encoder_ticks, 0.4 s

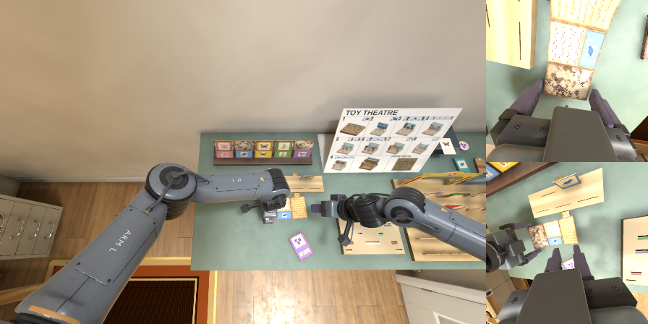R joints 39 73 -79 120 -41 -21 120, 333 -267 137, 17 31 -94, 0 -95 -31, 26. L joints 61 -11 -115 63 -60 -17 79, 349 -92 29, 0 0 -100, -100 -5 0, 94. Torso joints 743. Base. Head 0 69. Camera 216 0 890, 36 0 -93, 0 -100 0
2487,2876,1153,3411,1582,1813,3414,26,2745,1922,734,2762,1362,1858,2942,94,743,0,0,2048,2047,2830

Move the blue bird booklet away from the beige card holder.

2487,2876,1153,3411,1582,1813,3414,26,2732,1915,727,2737,1374,1860,2928,94,743,0,0,2048,2046,2830
